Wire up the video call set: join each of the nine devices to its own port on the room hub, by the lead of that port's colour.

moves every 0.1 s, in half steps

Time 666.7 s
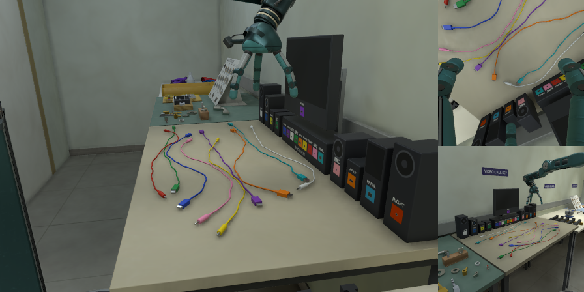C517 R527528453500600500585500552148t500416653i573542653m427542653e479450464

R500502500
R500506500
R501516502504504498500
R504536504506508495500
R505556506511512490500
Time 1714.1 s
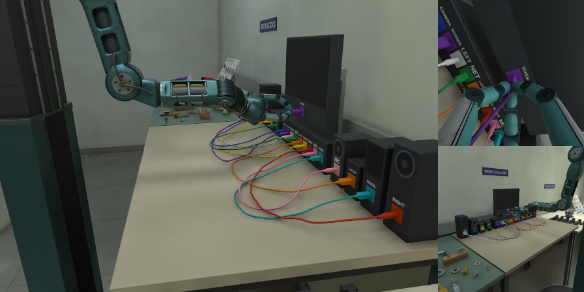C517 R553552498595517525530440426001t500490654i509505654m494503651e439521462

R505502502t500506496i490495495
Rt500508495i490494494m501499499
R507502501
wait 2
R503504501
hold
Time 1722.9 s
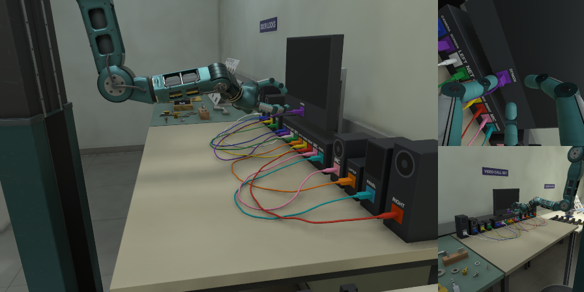C517 R547542497594521526533438429049t500468653i528516653m471516653e434522462

R428472491507490523500
R426476490508490525500
R431480492507492523500
R443484493506492521500
R458490497506494517500
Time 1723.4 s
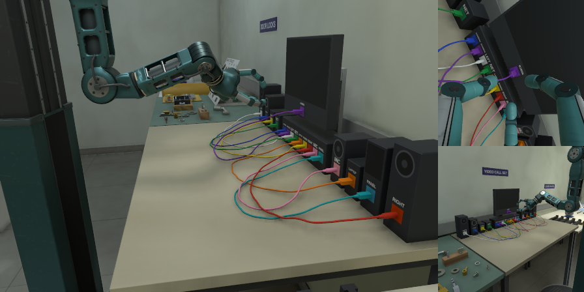C517 R529537495586538535550451429049t500468653i529516653m471517653e425522461

R470492497504496512500
R484498499
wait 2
R500502500
R499502503t500503500i497498500m503498500
R499504512t500506500i495497500m508496500
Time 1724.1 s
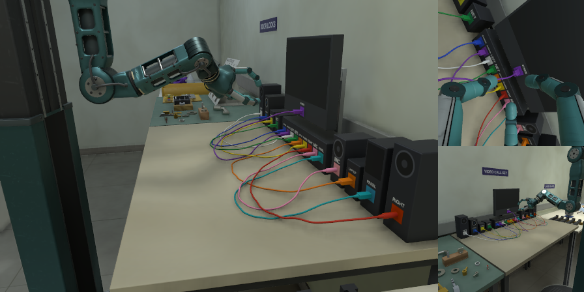C517 R526536495584541536553454429048t500468653i528516653m472516653e423522461

R497506524m506497500
R495510538t500505500i495497500m505497500
R492514551t500505500i495497500m504498500
R490516565t500503499i496498499m504498499
R491520572502500499500t500508497i490494496m510494496
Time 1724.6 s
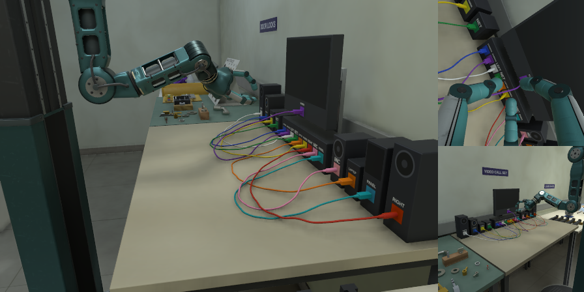C517 R524538506584541536553454429030t500477652i521512653m480512652e422522460

R512534563503504496500t500501500i499499500m501500500
R531552549503510492500
R542558535502514490500
R542554526502514490500
R534544519503510492500
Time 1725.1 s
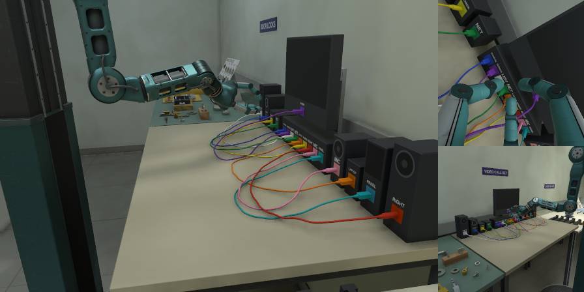C517 R532550518589535528543452423027t500478652i519511652m481511652e427522461

R525534514502508495500
R514520506501504497500
hold
hold
hold
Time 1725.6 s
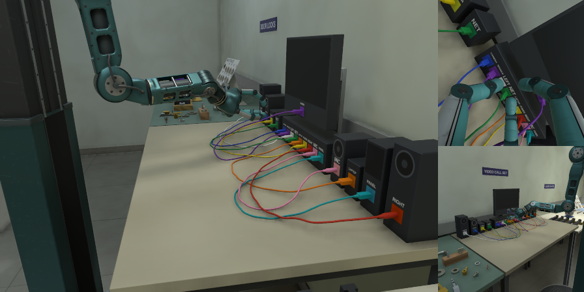C517 R535554520591532526539452422027t500478652i519511653m481511652e430522463

R500502500
hold
R501500502e500510500
Re500520500
Re497528499
Re497532499
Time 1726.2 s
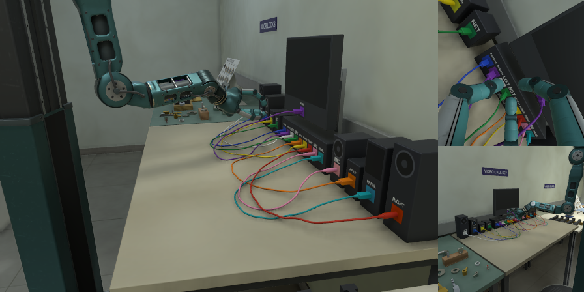C517 R535554520591532526539452422027t500478652i519511653m481511652e430526463

Re500538500
Re500540500
Re503540501
Re504540503
Re505542502
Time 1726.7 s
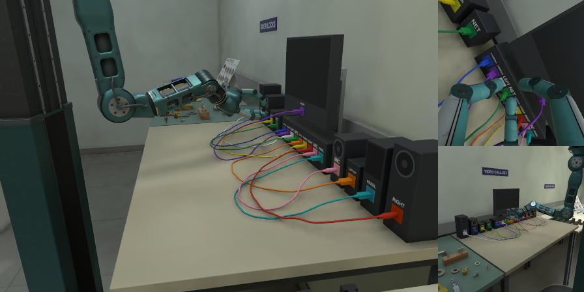C517 R535554520591532526539452422027t500478652i519511653m481511652e431536463

R500502500e505538502
Re505534502
R500502500e505526502
Re504520503
hold
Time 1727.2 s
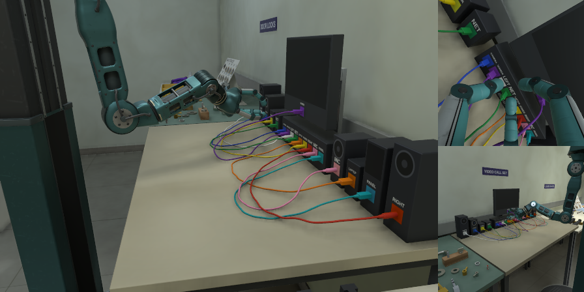C517 R535554520591532526539452422027t500478652i519511653m481511652e432544464

hold
hold
hold
R510516506501504497500
R520528512502506495500
R530540519504508494500
